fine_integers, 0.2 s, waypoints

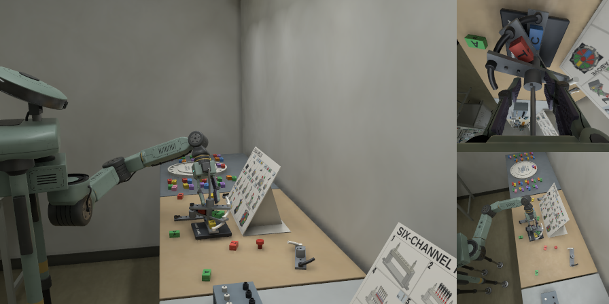R 725 47 986, -1 -53 -85, 100 -4 1, 44. Base. Camera 252 -1384 1478, 35 91 -20, 93 -37 -2
72492,4733,98560,19444,18671,-5402,4390,0,0,0

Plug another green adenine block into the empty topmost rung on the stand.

72495,4779,98624,19443,18677,-5387,4589,0,3,2
